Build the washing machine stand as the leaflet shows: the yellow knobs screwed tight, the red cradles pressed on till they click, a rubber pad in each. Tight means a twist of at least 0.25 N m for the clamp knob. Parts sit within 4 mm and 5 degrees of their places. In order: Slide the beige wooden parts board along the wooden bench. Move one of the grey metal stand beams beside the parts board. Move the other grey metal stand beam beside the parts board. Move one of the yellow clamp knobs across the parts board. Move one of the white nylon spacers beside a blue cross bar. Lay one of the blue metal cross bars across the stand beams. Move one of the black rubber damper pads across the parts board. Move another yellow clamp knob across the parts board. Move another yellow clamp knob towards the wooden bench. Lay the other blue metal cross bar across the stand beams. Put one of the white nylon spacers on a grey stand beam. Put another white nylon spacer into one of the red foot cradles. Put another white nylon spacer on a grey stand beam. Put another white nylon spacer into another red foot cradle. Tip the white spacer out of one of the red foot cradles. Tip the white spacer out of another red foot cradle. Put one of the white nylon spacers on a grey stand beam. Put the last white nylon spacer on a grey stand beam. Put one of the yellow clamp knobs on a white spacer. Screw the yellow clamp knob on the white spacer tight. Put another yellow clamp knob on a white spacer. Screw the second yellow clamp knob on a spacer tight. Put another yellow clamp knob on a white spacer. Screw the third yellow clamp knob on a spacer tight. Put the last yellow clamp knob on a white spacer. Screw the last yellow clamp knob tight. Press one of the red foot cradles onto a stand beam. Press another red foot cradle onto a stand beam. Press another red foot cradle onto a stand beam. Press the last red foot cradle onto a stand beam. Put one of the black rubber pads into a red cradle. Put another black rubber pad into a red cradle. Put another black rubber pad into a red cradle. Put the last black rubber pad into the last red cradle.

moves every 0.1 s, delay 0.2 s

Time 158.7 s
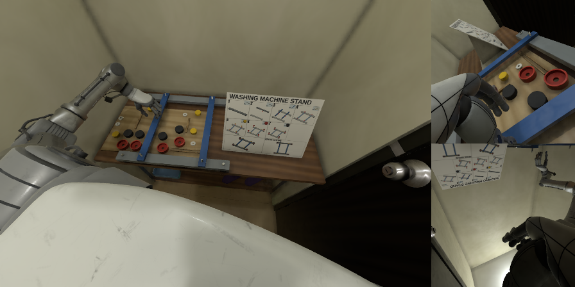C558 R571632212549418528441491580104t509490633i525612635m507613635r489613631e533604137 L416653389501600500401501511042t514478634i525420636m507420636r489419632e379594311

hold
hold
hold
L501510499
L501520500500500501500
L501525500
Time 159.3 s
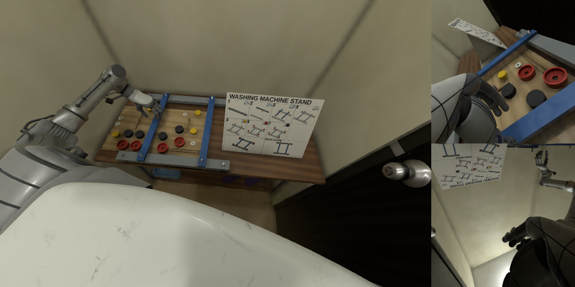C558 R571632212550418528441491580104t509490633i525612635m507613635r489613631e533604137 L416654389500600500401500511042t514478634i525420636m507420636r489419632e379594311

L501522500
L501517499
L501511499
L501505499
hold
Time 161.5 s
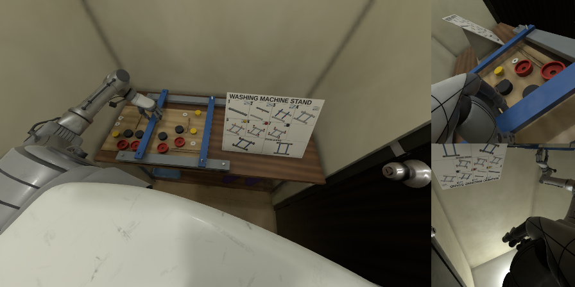C558 R571632212550418528441491580104t509490633i525612635m507613635r489613631e533604137 L416658389499600500401499511030t515472634i525427636m506426635r488426631e381597311

Lt504461484
Lt504461484
Lt504462485
Lt503470490i498518495m499508497r500504499
L500489499t501490498i499506499m500503499r500501500
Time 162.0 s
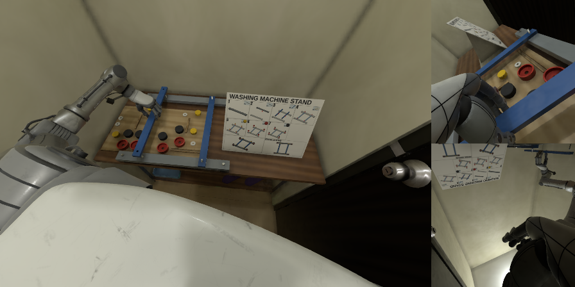C558 R571632212550418528441491580104t509490633i525612635m507613635r489613631e533604137 L417655389500600500401500511030t515472634i525427636m507426635r488426631e380595311

L501480499t500501500i500499500m501500500r500499500
L501476499m500499500
L501480498i500499500m500499500r500499500
L500488499t500501500i500499500m500498500r500498500
Lt499504500i500496500m500495500r500495500
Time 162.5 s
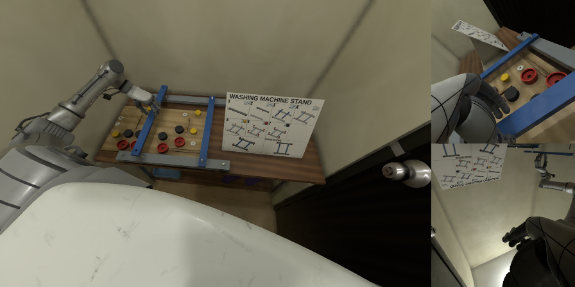C558 R571632212550418528441491580104t509490633i525612635m507613635r489613631e533604137 L417648389499600500401499511033t514474634i525426636m507425636r488425632e378592311

Lt499505500i500495500m500494500r500494500
L501499499m500497500r500497500
Lt500501500
hold
Li500500499
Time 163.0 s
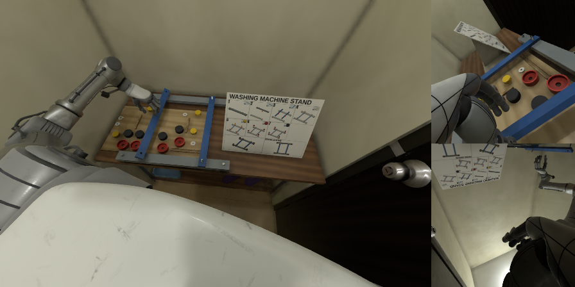C558 R571632212549418528441491580104t509490633i525612635m507613635r489613631e533604137 L417646389500600500401500511043t514479634i525420636m507419636r488419632e378591311

hold
hold
hold
L506504499
L512509498
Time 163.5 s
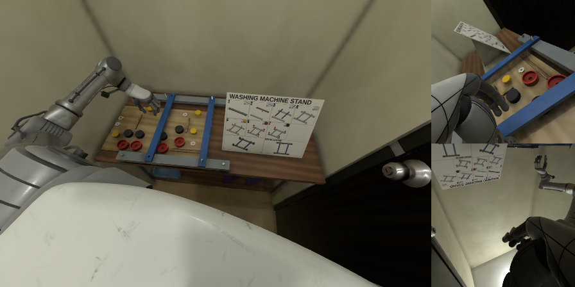C558 R571632212550418528441491580104t509490633i525612635m507613635r489613631e533604137 L417646389500600500401500511042t514478634i525420635m507420636r488420632e377591311

L518514497
L520515498
L518514498
L513509498501500500500
L507504498
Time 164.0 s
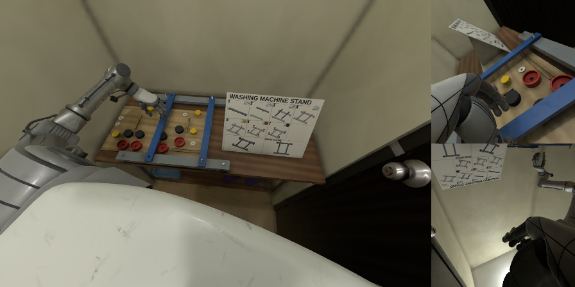C558 R571632212550418528441491580104t509490633i525612635m507613635r489613631e533604137 L424652388500600500401500511042t514478634i525420635m507420636r488420632e380595311

hold
hold
L500510499
L500521499
L501525499
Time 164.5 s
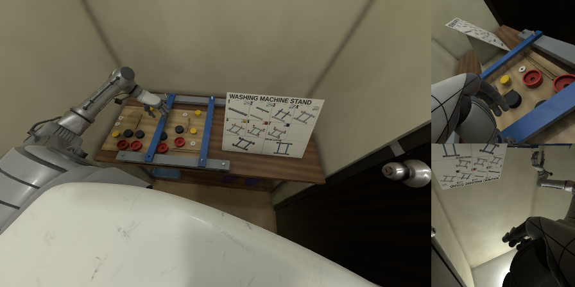C558 R571632212550418528441491580104t509490633i525612635m507613635r489613631e533604137 L426654388500600501401499511042t514478634i525420635m507420636r488420632e381597311

L501522500500500500500
L500517500
L501511499
L501504499
hold
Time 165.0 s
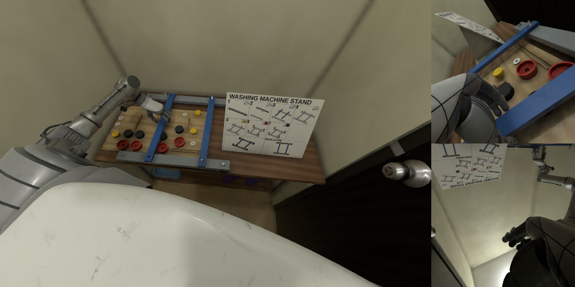C558 R571632212550418528441491580104t509490633i525612635m507613635r489613631e533604137 L426666388500600500401500511042t514478634i525420635m507420636r488420632e385601311

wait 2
Lt500498500i500501500m500502500r500502500
Lt501495500i500504500m500506500r500506500
Lt501492500i500508500m500509500r500509500
Lt502490500i500510500m500506499r500506500
Lt500494499i499502500m499502499r500502499
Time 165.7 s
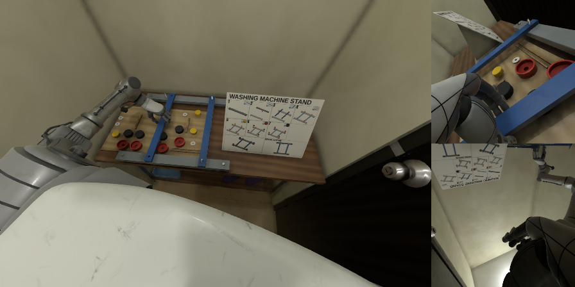C558 R571632212550418528441491580104t509490633i525612635m507613635r489613631e533604137 L426667388500600500401500511038t514476634i525422635m507422636r488422632e385602311

L500500499t502477493i498509497m499505497r500505499
Lt504462485i498517494m499510496r500507498
Lt505459482i498521493m500512495
L501498499t505458481i498523492m500515495r501508498
L501492499t505459482
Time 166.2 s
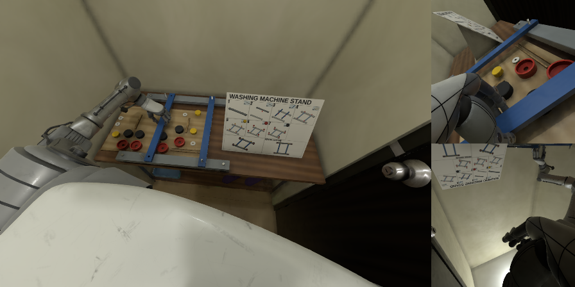C558 R571632212549418528441491580104t509490633i525612635m507613635r489613631e533604137 L426667388500600500401500511030t515472634i525426635m506425635r488426632e385602311

L499484500t504459482
L491475501t504459482e489485501
L482470501t504459482
L478474501t504459482
L480483501t504459481
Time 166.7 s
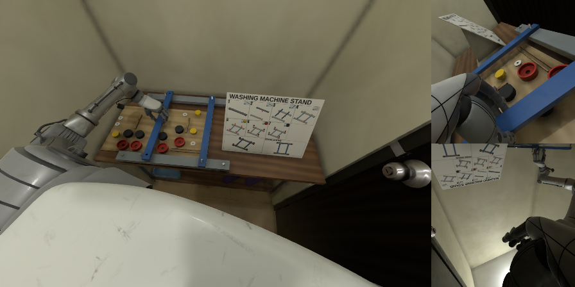C558 R571632212550418528441491580104t509490633i525612635m507613635r489613631e533604137 L423660388499600500401499511030t515472634i524426635m507426635r489426632e383599311

L488492500t504458482i498522493
Lt504458482
Lt504458481i497520493r499510497
L500497499t504458481m499514495
L500497499501497500500t504459482
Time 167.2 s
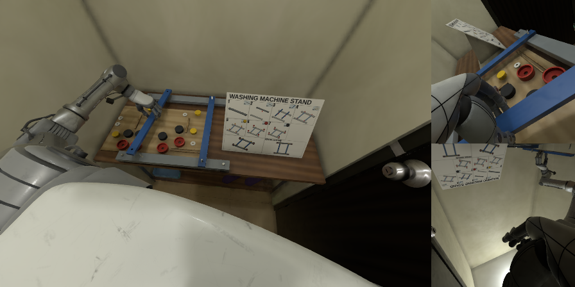C558 R571632212550418528441491580104t509490633i525612635m507613635r489613631e533604137 L417655389500600500401500512030t515472634i526427635m507426635r489424632e379594311

L500499499502495501500t504459483i498519494
L500500499504492501500t504459483
L500500499505491501500t504459483
L500500499505492501500t504460483r500509497
Lt504460483i498521493m499513496r500507498
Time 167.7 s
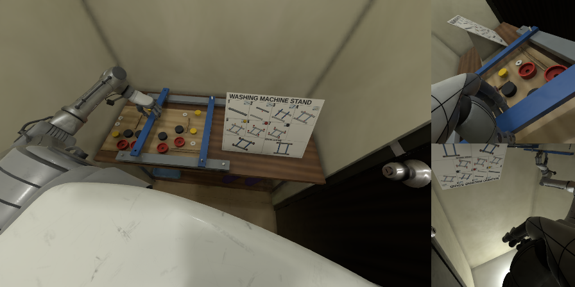C558 R571632212550418528441491580104t509490633i525612635m507613635r489613631e533604137 L416655389499600503400499507030t515472634i525426635m507426635r488426632e378594309

L501498499501498500500t504460483i498520493
Lt504460483r500507498
Lt504461483
L501498499t504461484
L502498499499503500500t504461484
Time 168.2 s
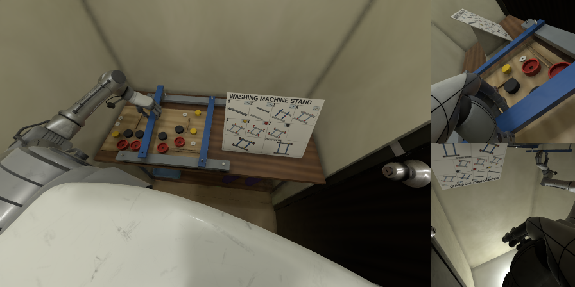C558 R571632212550418528441491580104t509490633i525612635m507613635r489613631e533604137 L416655389498600506400498501030t515472634i525427635m507426636r488426632e377595305

L502498499498505500500t504461484
L502498500497506500500t504461484m500512496
L501498499497505500500t503461484
L501497499499503500500t503461484
L501497499t503461484i498519494
Lt503461484
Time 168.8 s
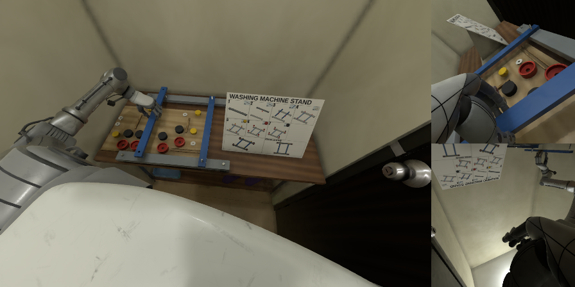C558 R571632212550418528441491580104t509490633i525612635m507613635r489613631e533604137 L417656389499600503400499508030t515472634i525427635m507426636r488426632e379595309

L501497499500500500500t503461484
L501498499t503461484
L501501499t503461484
L500504499499500500500t503462484
Lt503462484
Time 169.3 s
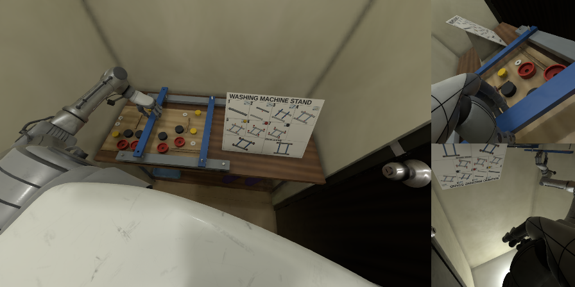C558 R571632212550418528441491580104t509490633i525612635m507613635r489613631e533604137 L417655389499600503400499509030t515472634i525427635m507426636r488426632e379595309

Lt503462484
L501498499t503461484
Lt503461484
Lt503461484
L501500499t503461484
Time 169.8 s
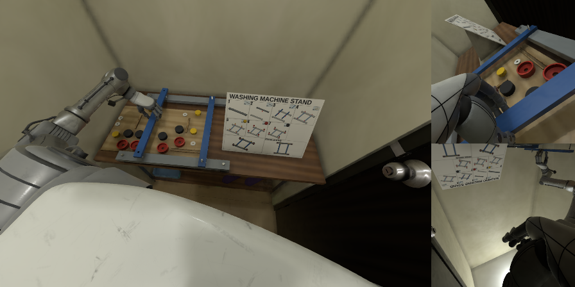C558 R571632212550418528441491580104t509490633i525612635m507613635r489613631e533604137 L417657389499600502400499509030t515472634i525427635m507426636r488426632e380595310

L501503499501501500500t503461484r501507498
L501504499t503461484
L500504499t503461484
Lt503461484
Lt503461484
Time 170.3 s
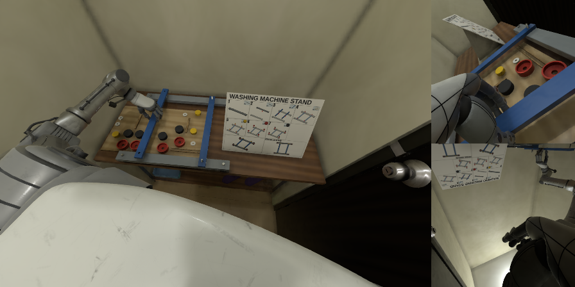C558 R571632212550418528441491580104t509490633i525612635m507613635r489613631e533604137 L417659389499600502401499510030t515472634i525426635m507426636r489426632e380596310

Lt503461484
Lt503462484
L501499499t503462484
L501504499t503462484
L501509499t503461484
L501511499t503461484
L501509499t503461484
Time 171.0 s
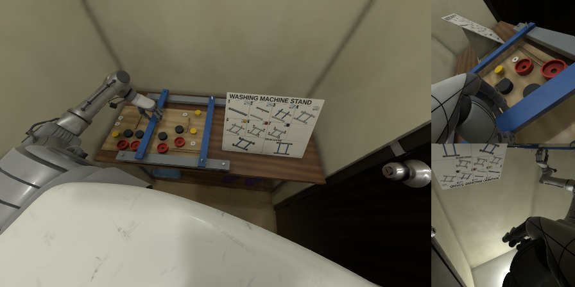C558 R571632212550418528441491580104t509490633i525612635m507613635r489613631e533604137 L417661389499600502401499510030t515472634i525427635m507426636r489426632e381597310

L501507499t503461484
L501505499t503461484
Lt503461484
Lt503461484
Lt503461484
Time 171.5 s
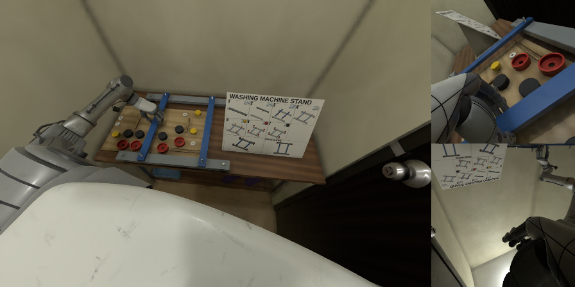C558 R571632212550418528441491580104t509490633i525612635m507613635r489613631e533604137 L417666389499600502401499510030t515472634i525426635m507426636r489426632e383599310

Lt503461484
L500500499t502470490i498515496m499509497r500505499
Lt500489498i499505499m500503499r500502500
Lt500501500i500499500m501500500r500499500
Lm500499500
Li500499500r500499500
Lt500500499m500499500r500499500
L501499499t500502500i500498500m500497500r500497500
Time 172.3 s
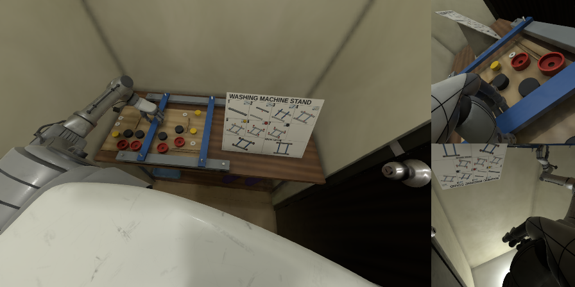C558 R571632213550418528441491580104t509490633i525612635m507613635r489613631e533604137 L416667390499600502401499510034t514474634i525425635m508424636r489424632e383599311

Lt499507500i500493500m500494500r500494499
Lt499506500i500493500m499495499r500495500
Lt500502500i500497500m499499499r500499500
L501498499i500501500r500501500
L501494499i500503500
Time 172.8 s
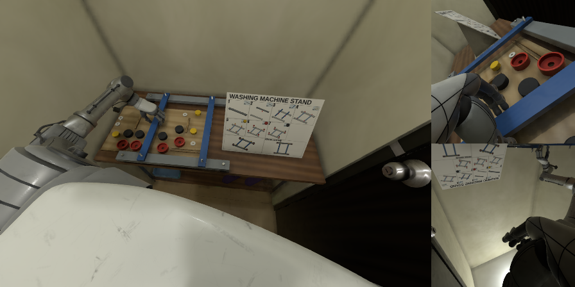C558 R571632212550418528441491580104t509490633i525612635m507613635r489613631e533604137 L417667389499600502401499510046t514480634i525417635m507418635r489418632e383599310

L500490499t500499500
L500485499
L501481499
L501475499
L501472500
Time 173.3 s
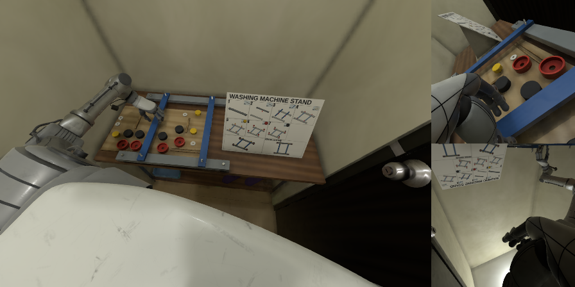C558 R571632212550418528441491580104t509490633i525612635m507613635r489613631e533604137 L417662389499600502401499510043t514479634i525420635m506420635r489420631e381598310

L501475500
L501481499
L501489499
hold
hold
